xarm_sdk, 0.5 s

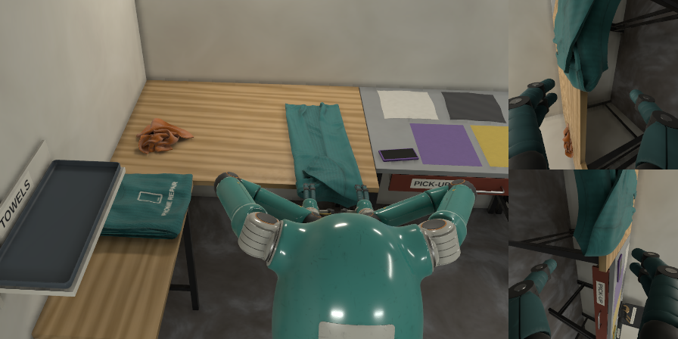R 505 -110 819, 89 1 -45, 45 0 89, 110, tips 0 -64 146, 12 63 146, -12 63 146. L 506 76 818, 90 0 -43, -43 0 -90, 110, tips 0 64 146, 12 -63 147, -12 -62 147. Base. Camera -856 212 2074, 77 4 -63, 5 -100 0
right.set_servo_cartesian([505.1, -110.4, 819.2, 117.0, 0.1, 90.4])
right.set_gripper_position(741)
right.move_thumb(0.0, -64.0, 145.5)
right.move_index(11.5, 63.1, 146.3)
right.move_middle(-11.5, 62.9, 146.4)
left.set_servo_cartesian([505.7, 76.1, 817.8, -115.7, -0.2, -90.0])
left.set_gripper_position(738)
left.move_thumb(0.0, 63.9, 145.8)
left.move_index(11.5, -63.0, 146.5)
left.move_middle(-11.5, -62.4, 146.7)
base.move(0.0, 0.0, 0.0)

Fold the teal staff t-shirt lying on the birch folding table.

right.set_servo_cartesian([504.6, -109.8, 794.3, 105.1, 0.5, 90.4])
right.set_gripper_position(744)
right.move_thumb(0.0, -63.4, 145.5)
right.move_index(11.5, 63.4, 146.3)
right.move_middle(-11.5, 63.2, 146.3)
left.set_servo_cartesian([510.4, 80.6, 796.0, -103.5, -0.4, -90.0])
left.set_gripper_position(740)
left.move_index(11.5, -63.3, 146.5)
left.move_middle(-11.5, -63.4, 146.4)
base.move(0.2, 0.0, 0.0)
